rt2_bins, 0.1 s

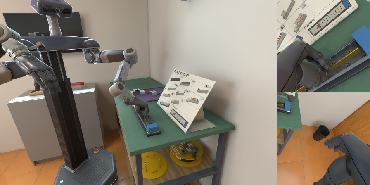R 322 -261 312, 0 0 -100, 98 17 0, 96, tips 15 -12 123, 21 106 124, 4 106 125, -13 107 122, -28 104 102. L 541 117 44, 7 10 -99, -70 -70 -12, 0, tips 15 -41 124, 23 -52 125, 5 -52 125, -10 -43 56, -22 -42 51. Base. Camera 911 -516 454, -50 80 -33, 86 51 -6

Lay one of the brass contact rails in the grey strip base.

0 128 128 128 128 128 128 0 128 128 128 128 128 128 128 128 128 128 128 128 128 128 128 128 128 127 127 129 126 255 128 128 128 128 128 128 128 128 128 128 128 128 128 128 128 128 128 128
